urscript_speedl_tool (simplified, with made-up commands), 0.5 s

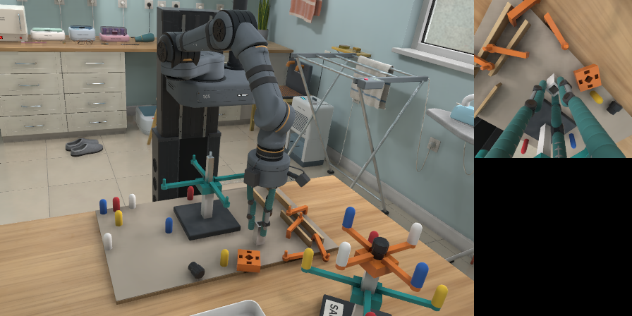R 111 581 839, 1 100 0, 34 -1 -94, 28. Base. Camera 1467, 4 43 90, 100 -9 0

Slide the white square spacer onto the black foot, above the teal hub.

speedl(in_tool([-0.051, -0.022, -0.200, 0.01, -0.01, -0.03]), a=5)
rq_move(211)
set_base([0.000, 0.000, 0.000])
